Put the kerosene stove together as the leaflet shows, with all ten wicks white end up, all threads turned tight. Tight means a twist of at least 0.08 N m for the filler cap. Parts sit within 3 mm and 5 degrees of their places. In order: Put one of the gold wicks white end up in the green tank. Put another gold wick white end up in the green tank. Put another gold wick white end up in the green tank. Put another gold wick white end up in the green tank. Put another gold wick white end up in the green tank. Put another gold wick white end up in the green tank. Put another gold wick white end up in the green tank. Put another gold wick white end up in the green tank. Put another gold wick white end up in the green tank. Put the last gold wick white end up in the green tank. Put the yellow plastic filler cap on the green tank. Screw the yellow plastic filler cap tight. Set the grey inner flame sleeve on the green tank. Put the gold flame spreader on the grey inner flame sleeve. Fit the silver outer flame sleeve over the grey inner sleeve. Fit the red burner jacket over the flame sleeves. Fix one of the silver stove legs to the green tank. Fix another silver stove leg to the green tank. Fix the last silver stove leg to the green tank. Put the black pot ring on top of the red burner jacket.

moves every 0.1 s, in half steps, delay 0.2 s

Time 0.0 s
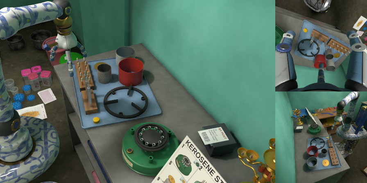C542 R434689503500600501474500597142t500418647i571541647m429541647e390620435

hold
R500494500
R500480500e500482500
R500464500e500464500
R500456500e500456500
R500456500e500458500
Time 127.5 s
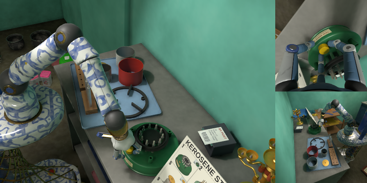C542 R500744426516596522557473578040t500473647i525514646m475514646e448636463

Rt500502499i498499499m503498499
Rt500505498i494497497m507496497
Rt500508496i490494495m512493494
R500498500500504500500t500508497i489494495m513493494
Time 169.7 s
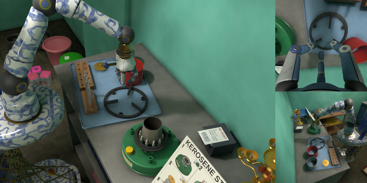C542 R493720511500600500515500599026t500479647i518511647m482511646e418624507

R458522594502478500500
R458522592502478502500e481512532
R458522592500478502500e481516536
R458522594500478500500e483518536
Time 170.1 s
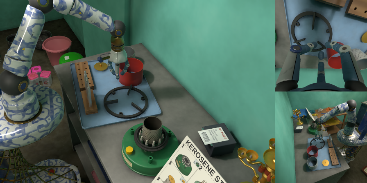C542 R483725532500600500498500600026t500479647i518511647m482511646e413625514

R460522594502478500500e483518534
R458522594502478500500
R458522594502478500500
R458524594502478500500
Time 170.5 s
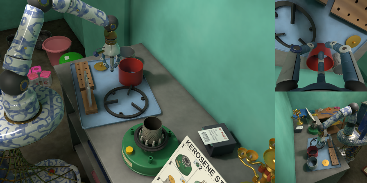C542 R474730553500600500481500598026t500479647i518511647m482511646e410630522

R460526594502478500500
R460530592500478500500e488540543
R462534588500478500500e488544543
R465544578502482500500e494546539
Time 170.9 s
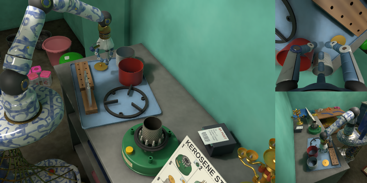C542 R465736574500600500465500594026t500479647i518511647m482511646e408637530

R472550563502486500500
R483544538502490500500
R495532514
R500516502
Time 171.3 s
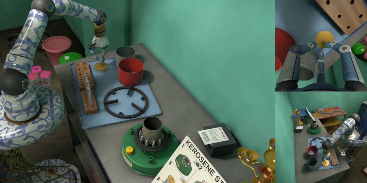C542 R458745589500600499453500589026t500479647i518511647m482511646e407647538

R500506500
R500502500
hold
hold
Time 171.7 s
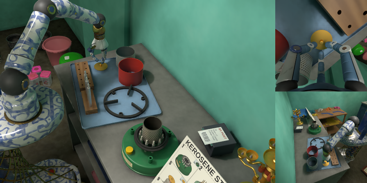C542 R457749590500600500453500588026t500479647i518511647m482511646e407648538

R500500498
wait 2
R498516500t500502500i498499500m502499500
R496534500t500504498i495497498m504498498
R498538500t500502500i499499500m501499500
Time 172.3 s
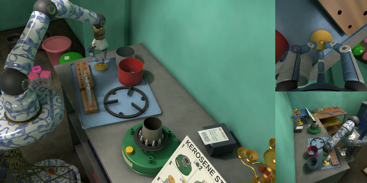C542 R457749590500600500453500588026t500479647i518511647m482511646e408648539

R500532500
R500518498
hold
hold
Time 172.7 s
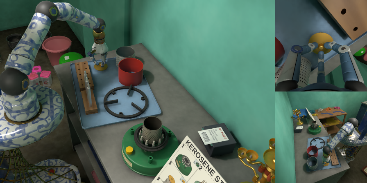C542 R457757590500600500453500588022t500481647i516509647m483510646e409652540

Rt500503500i498499500m502499500
Rt500505500i496498500m504498500
Rt500505500
Rt500505500i496497500m504498500
Rt500505500i496497500m504498500
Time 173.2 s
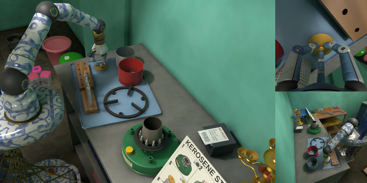C542 R457757590500600500453500588016t500485647i514508647m485509647e409652540

Rt500501500i498499500m504497500
Rt500500499i500500499m504497500
Rt500506497i493496496m505497497
Rt500512494i487492492m511494493
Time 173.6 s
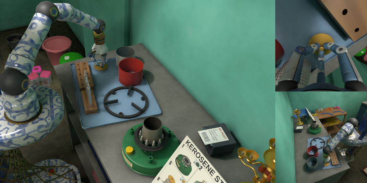C542 R457757590500600500453500588011t500487647i513507647m489506647e409651540

Rt500514493i484491491m513493491
R500498500t500510495i488493493m510494493
R500482500m510494494
R500462498
R505442486500502498500
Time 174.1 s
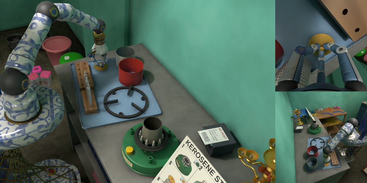C542 R457757590500600500453500588008t500489646i511507646m489506646e409651540

R513432471500506500500e488458477
R523432448500512500500t500511495i487491492m512493493
R531440427498518500500t500512494i485490491m513492492
R538450414498520500500t500513493i484489490m515491491
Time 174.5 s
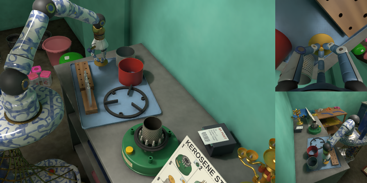C542 R459744585500600501456500590008t500489646i511507646m489506646e406642534

R540460410500522500500
R542468408500522500500
R542472406498522502500e511472463
R542472406498522500500e511476467
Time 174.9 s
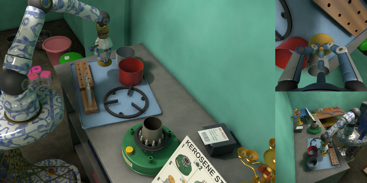C542 R467734567501600501470499595008t500489646i511507646m490506646e408632524

R540474406498522500500e511476465
R542474406500522500500e515480466
R544474406500522500500
R542476406498522500500
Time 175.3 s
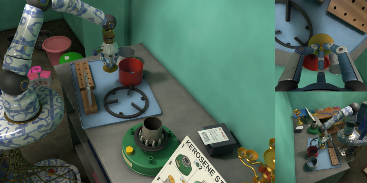C542 R477728546500600501486499599008t500489646i511507646m490506646e411626516

R540476406498522500500
R542474406498522500500
R542474406500522500500e522496476
R544474406500522500500
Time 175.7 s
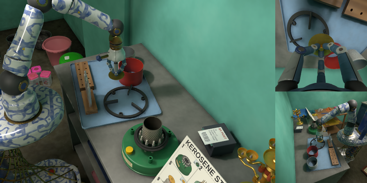C542 R486723525500600501503499600008t500489646i511507646m490506646e415623509

R542474408498522500500
R542476406498522500500
R542476406500522500500
R542476406500522500500e534510479
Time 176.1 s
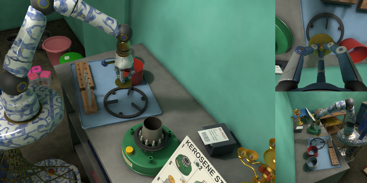C542 R495717505500600500520500598008t500489646i511507646m490506646e421623503

R542474406498522500500
R542474408498522498500
R542476406500522498500
R542476406500522500500
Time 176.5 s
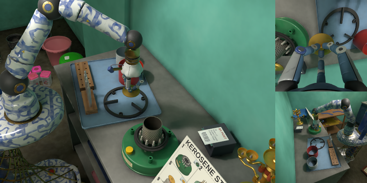C542 R505712484500600500536500593008t500489646i512505646m489507646e429626497

R542476406500522500500t500508496i487499494m511493493e549528467
R542474406500522500500m511492493
R542474408500522498500i486499494m512491492
R540480410500522498500t500510496i484498493m515490491
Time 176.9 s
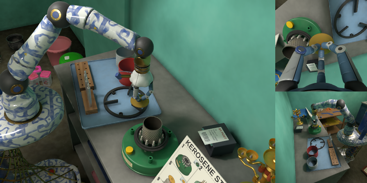C542 R514706464500600501551500586008t500490646i512503646m489507646e440631489

R536486416498520500500t500511495i483497492m517490490
R528498435498516500500t500511494i483496491m518490488
R520510456500510498500i483495491m518490489
R510518479
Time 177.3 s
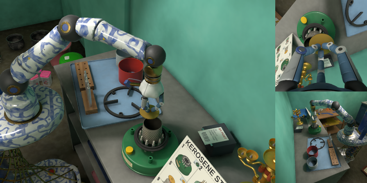C542 R522702445499600500564501577007t500491646i511505646m488507647e450639478

R503520494
R500514500t500508496i484498493m516491491
Rt500506497i487499494m513493492
R498502500i486499494
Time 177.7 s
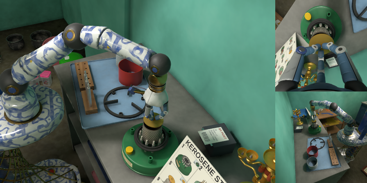C542 R524706441500600500566500575007t500491646i511505646m488507647e451641476

Rm515492491
Rm516492491
hold
hold
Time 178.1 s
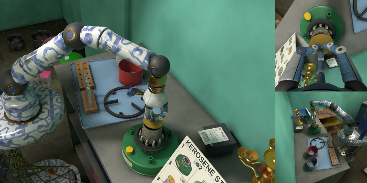C542 R524707441500600500566500575008t500491646i510506646m487507647e451641476

R498500500500502498500
R496502498498502496500
R498504498498500498500
R500510500t500505498i487499494m517493491
R500512500e505506508
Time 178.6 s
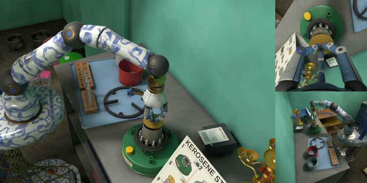C542 R524707440502600499567499574008t500491646i510506646m487507647e450639477

R498510500t500504498i490498495m513494493
Rt500501499i496500499m505498498
Rt500500499i501500500m499500500
R500500500t500499500i501501500m499501500
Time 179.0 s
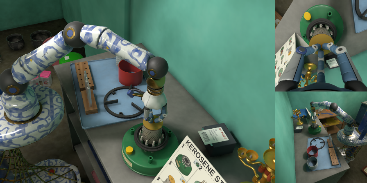C542 R524710440502600499567500575008t500490646i510506646m487507647e451640478

Rt500498500i501501500m499501500
Rt500497500i502502500m498501500
Rt500493500i505503500m496503500
Rt500492500i506503499m495504499
Ri504503500m497502500
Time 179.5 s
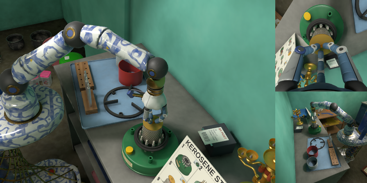C542 R524710440502600499567500575014t500487646i513507647m484508647e451640478

Rt500496500m500501500
hold
Ri501500500
hold
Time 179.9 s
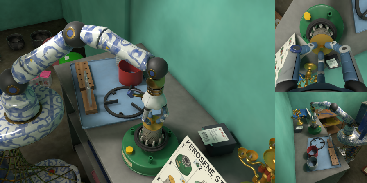C542 R524710440502600499567500575026t500479646i518510646m481511647e451640478

hold
R500480500
R500462502
R497458510500496500500
R494464527500492500500t500497500i503502500m497501500
R491478555500484498500t500491500i508505500m492504500
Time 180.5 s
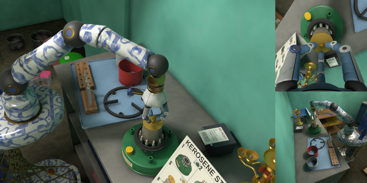C542 R524704441502600499566500575026t500479646i518510646m482511647e450639478

R485492580500478498500t500486500i512507500m488507500
R481504596502474498500t500483500i515509500m485509500e461472552
R479512602502470496500t500483500i516509500m484509500e459476554
R479518604500470496500t500483500i516509500m484509500e458478548
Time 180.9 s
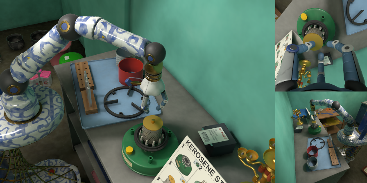C542 R521701454503600499556499583047t500468646i527515646m473515647e443633486

R479518604500470498500t500483500i516509500m484509500e463480540
R481518604500470498500t500482500i516510500m484510500e467484535
R481518602500470498500t500482500i516510500m484510499e469488533
R481518604502470498500t500485500i513508500m487508499e471492533
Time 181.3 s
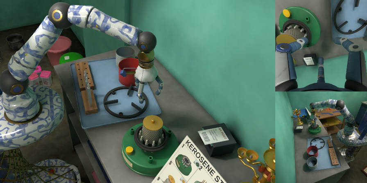C542 R517705477506600500535498594091t500446646i546526647m454526647e434628496

R481518604502470496500e473494531
R479520602502470496500m496502500e475498530
R479518602500470498500t500499500
R481518604500470498500
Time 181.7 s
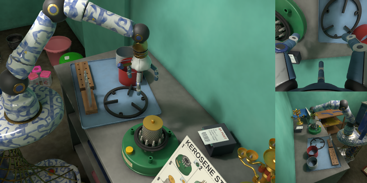C542 R513709500508600502513497599125t500429647i561535647m439535646e428627503

R481518604502470496500
R481518602502470496500
R479518602502470498500
R481520604502470498500e491518535
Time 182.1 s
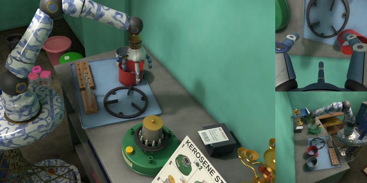C542 R508713523510599504490497599127t500428647i561536647m438536647e424628509

R481520604502470496500
R481518604502470496500
R481518602500470496500
R481520602500470496500
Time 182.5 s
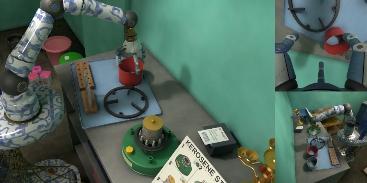C542 R504717546511599507468497595127t500428647i561536647m438536647e423633517

R479518604502470498500
R479518602502470498500e501540538
R481518602502470496500e502546540
R481520604502470496500e507552537
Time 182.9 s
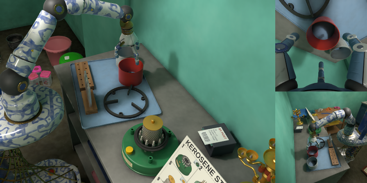C542 R499721569511599509447498585127t500428647i561536647m438536647e424641525

R483522600502472496500e513558535
R484526590502474498500e513562529
R487528574504478498500
R494528545502488498500
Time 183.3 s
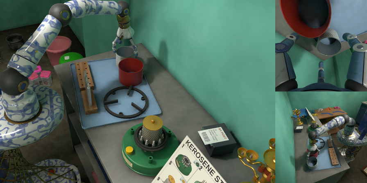C542 R495726591511599511430500571127t500428647i561536647m438536647e427654533

R498524518502496498500
R501514506502498500500
R500504500
hold
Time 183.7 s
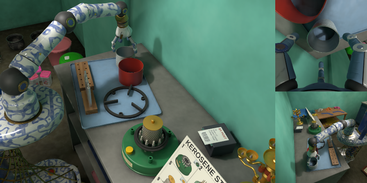C542 R493732599511599513424500565127t500428647i561536647m438536647e428660535

hold
R500500500
hold
R500502500t500503500i499499500m502499500
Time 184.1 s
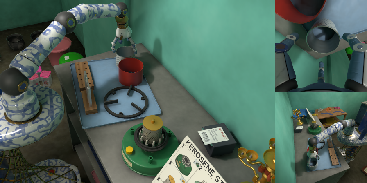C542 R493732599511598513424500565127t500428647i561536647m438536647e428660535

R498512500t500505501i497498501m504498501
R496526502t500508501i492495502m509495502
R496536502t500499500i501500500m501500500
R498540502t500502500i496497500m505497500
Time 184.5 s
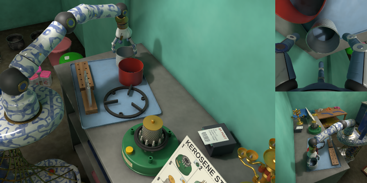C542 R493734600511598513424500565121t500432647i560535647m441535647e428661536

R500538500t500498499i503501498m497502498
R500528500t500502500i498499500m502498500
R500514500i501501499m500500499
Rt500505500i497499500m504498500
